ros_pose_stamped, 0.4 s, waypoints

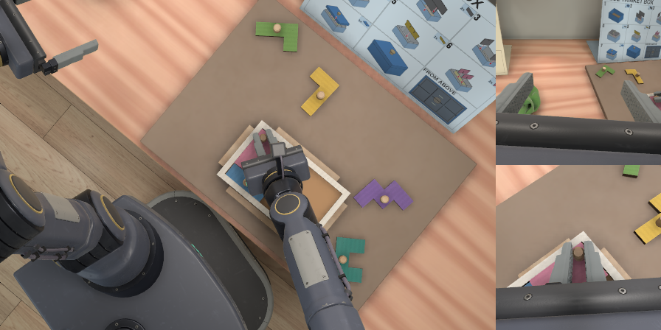R 407 160 76, 22 66 -72, 95 -33 -1, 14. L 256 484 286, 92 -9 -39, -5 -99 10, 110. Camera 304 83 1384, 4 4 -100, 81 -58 1
right_pose: {position: {x: 0.4069, y: 0.1601, z: 0.0758}, orientation: {x: -0.756, y: -0.538, z: -0.302, w: 0.218}}
right_gripper: {position: 0.0135}
left_pose: {position: {x: 0.2561, y: 0.4841, z: 0.2857}, orientation: {x: 0.834, y: 0.005, z: 0.548, w: 0.055}}
left_gripper: {position: 0.1100}

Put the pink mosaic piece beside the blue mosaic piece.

right_pose: {position: {x: 0.4074, y: 0.1590, z: 0.0733}, orientation: {x: -0.752, y: -0.535, z: -0.314, w: 0.223}}
right_gripper: {position: 0.0265}
left_pose: {position: {x: 0.2567, y: 0.4833, z: 0.2859}, orientation: {x: 0.834, y: 0.005, z: 0.549, w: 0.055}}
